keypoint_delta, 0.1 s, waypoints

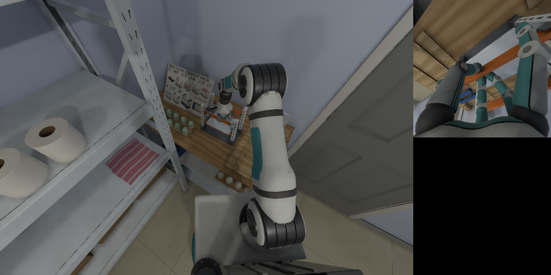R 96 756 661, -2 100 -1, 54 2 84, 10, tips 0 -14 147, 89 -29 145, 7 11 147, -7 10 146, -89 -29 145. Base. Camera 952, 0 82 57, 100 0 0

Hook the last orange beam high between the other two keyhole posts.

R500500500494499489506500508t500494499i509497495m504505500r495506500l492498495 B500499500
